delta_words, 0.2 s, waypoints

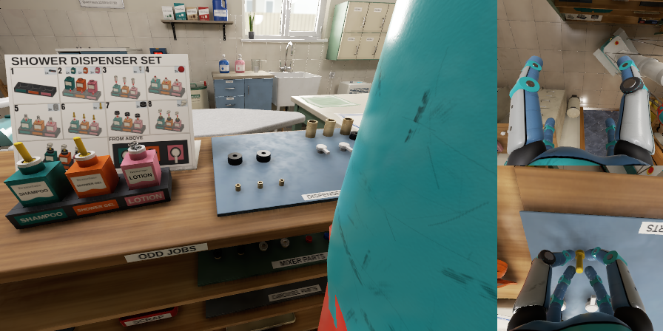R 349 237 416, 0 100 0, -86 0 52, 25, tips 0 -19 123, 19 0 124, 0 19 123, -19 0 124. L -456 -43 -141, 0 100 0, 53 0 85, 126, tips 0 73 123, 73 0 123, 0 -73 123, -73 0 123. Base. Head -58 31. Camera 280, 0 52 86, 100 0 0

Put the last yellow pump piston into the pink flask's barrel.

R right 0 tipaway 0 close 12t500506500i494500500m500494500r507500500 L right 0 B500500500 E502500
